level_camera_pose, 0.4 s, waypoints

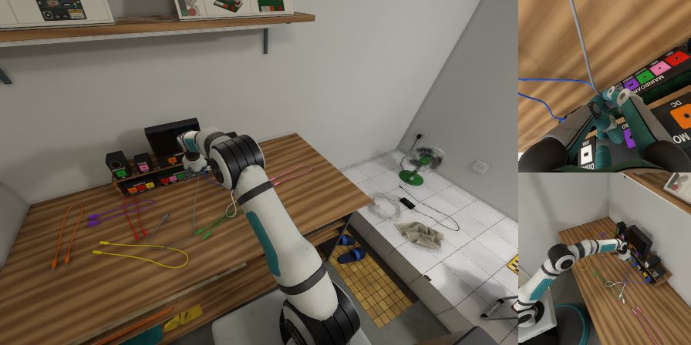R -301 672 723, -14 94 31, -39 -34 85, 27, tips 0 28 100, 9 -3 147, 14 12 151, -14 12 150, -10 -3 148. Base. Camera 783, 0 68 73, 100 0 0
R425668431486594531461466585027t500500500i500500500m500500500r500500500l500500500 B500500500

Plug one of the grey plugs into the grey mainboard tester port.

R424664438485594531460466585012i498500499m489497496r512497496l502501499 B500501500
